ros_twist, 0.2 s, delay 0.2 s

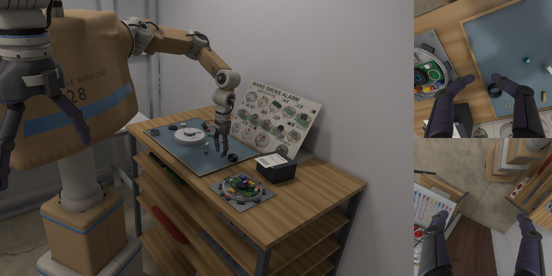R 291 -287 464, 0 0 -100, 0 100 0, 126, tips 0 -74 146, 0 74 147. L 260 497 81, 0 1 -100, -73 68 0, 31, tips 0 24 146, 0 -23 146. Base. Camera 666 -553 707, -36 82 -45, 90 43 5

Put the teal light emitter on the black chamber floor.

right_twist: {linear: {x: 0.000, y: 0.000, z: 0.000}, angular: {x: 0.00, y: 0.00, z: 0.00}}
right_gripper: {position: 0.126}
right_thumb: {thumb_x: 0.000, thumb_y: 0.000, thumb_z: 0.000}
right_index: {index_x: 0.000, index_y: 0.000, index_z: 0.000}
left_twist: {linear: {x: -0.145, y: 0.110, z: -0.021}, angular: {x: -0.02, y: -0.02, z: 1.29}}
left_gripper: {position: 0.031}
left_thumb: {thumb_x: 0.000, thumb_y: 0.000, thumb_z: 0.000}
left_index: {index_x: 0.000, index_y: 0.000, index_z: 0.000}
cmd_vel: {linear: {x: 0.000, y: 0.000}, angular: {z: 0.00}}
